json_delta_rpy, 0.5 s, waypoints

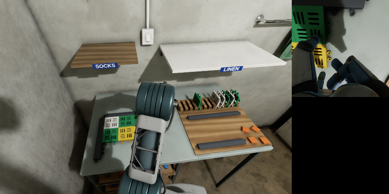R 491 18 850, -2 8 -100, -69 -72 -4, 50, tips 0 -86 158, -24 0 96, 0 -17 125, -86 0 159. Base. Camera 22 151 1541, 73 -11 -67, -15 -99 0

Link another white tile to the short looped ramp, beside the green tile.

{"arm": {"position": {"x": -3.0, "y": -2.7, "z": 16.3}, "rotation": {"roll": -2.4, "pitch": 0.1, "yaw": -0.9}, "grip": 0.30, "thumb": {"thumb_x": 0.0, "thumb_y": -0.7, "thumb_z": -0.2}, "index": {"index_x": 0.3, "index_y": 0.0, "index_z": 2.2}, "middle": {"middle_x": 0.0, "middle_y": -3.1, "middle_z": -4.5}, "ring": {"ring_x": -0.7, "ring_y": 0.0, "ring_z": -1.5}}, "base": {"forward": -0.1, "left": 0.0, "turn_left": 0.0}}
